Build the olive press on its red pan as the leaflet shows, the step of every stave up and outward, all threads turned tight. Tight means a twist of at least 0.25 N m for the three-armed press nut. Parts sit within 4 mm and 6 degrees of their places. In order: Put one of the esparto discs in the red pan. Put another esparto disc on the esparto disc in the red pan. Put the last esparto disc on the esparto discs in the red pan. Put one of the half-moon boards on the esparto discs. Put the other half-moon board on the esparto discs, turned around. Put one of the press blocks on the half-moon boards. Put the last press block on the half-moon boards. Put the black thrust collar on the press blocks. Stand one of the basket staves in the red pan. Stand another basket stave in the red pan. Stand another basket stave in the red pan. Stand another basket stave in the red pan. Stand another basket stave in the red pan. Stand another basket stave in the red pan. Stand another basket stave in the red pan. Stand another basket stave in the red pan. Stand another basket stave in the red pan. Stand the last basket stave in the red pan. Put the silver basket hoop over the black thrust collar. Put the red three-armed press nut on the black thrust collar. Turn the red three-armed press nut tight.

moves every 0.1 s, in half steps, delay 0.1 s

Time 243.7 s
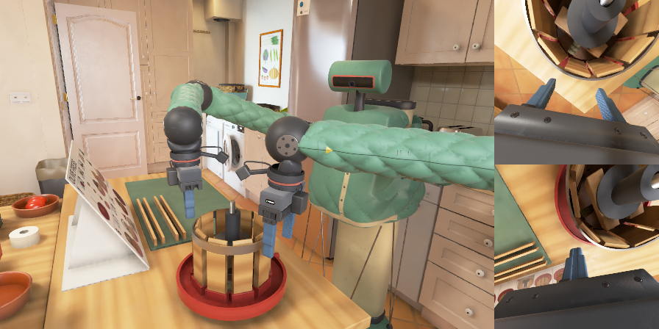C516 R467582417504600497534496406000e455517546 L517582386496600503553500585076e645534368

hold
hold
hold
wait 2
R499498504 L497494507
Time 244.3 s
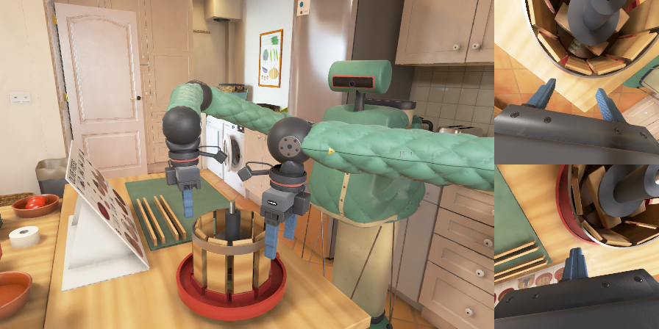C516 R466582417504600497534496406000e455517546 L518582386496600503553500585076e645534368

R497498507 L496494507
hold
hold
hold
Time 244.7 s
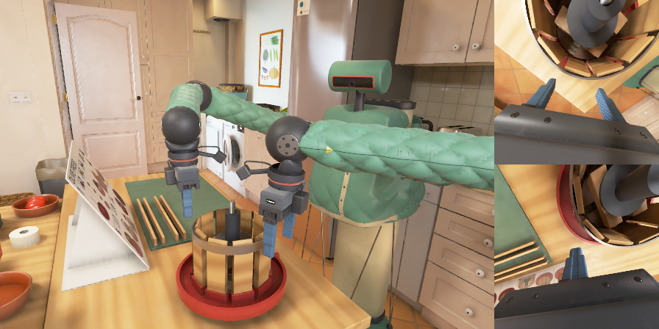C516 R466582418504600497534496406000e455517547 L517582386496600503553500585076e645534368

R500498510500500500540 L505492503
R497500521500502500540 L510484500
R491504547500504500540e489504523 L527472494
R488506571500504500540 L546464487
